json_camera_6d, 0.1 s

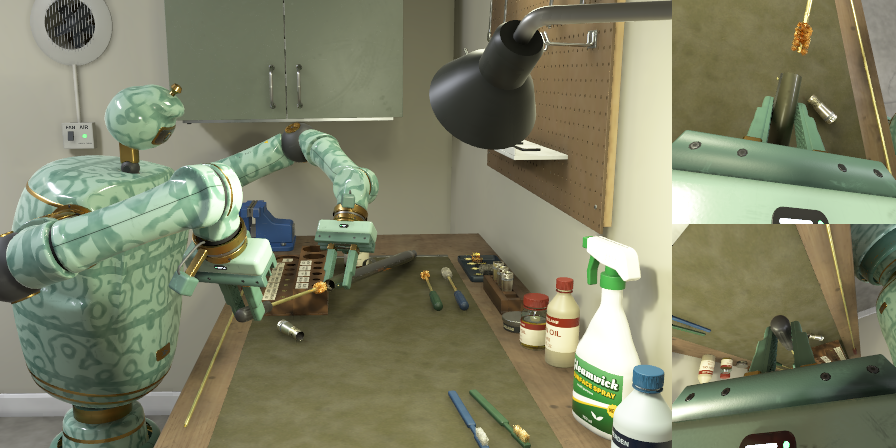R -125 122 1026, 18 76 63, -94 -5 33, 19. L 3 109 1378, -18 89 -42, -95 -4 32, 28. Base. Camera 1397, -1 -98 -20
{"right": {"position": [-0.125, 0.122, 1.026], "rotation": [-0.276, 0.653, -0.706, -0.944, -0.046, 0.327], "gripper": 0.019}, "left": {"position": [0.003, 0.109, 1.378], "rotation": [-0.270, -0.457, -0.848, -0.946, -0.040, 0.323], "gripper": 0.028}, "base": [0.000, 0.000, 0.000]}

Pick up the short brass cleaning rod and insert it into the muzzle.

{"right": {"position": [-0.125, 0.121, 1.029], "rotation": [-0.275, 0.656, -0.703, -0.944, -0.045, 0.327], "gripper": 0.000}, "left": {"position": [0.002, 0.105, 1.377], "rotation": [-0.268, -0.464, -0.844, -0.946, -0.040, 0.322], "gripper": 0.000}, "base": [0.000, 0.000, 0.000]}
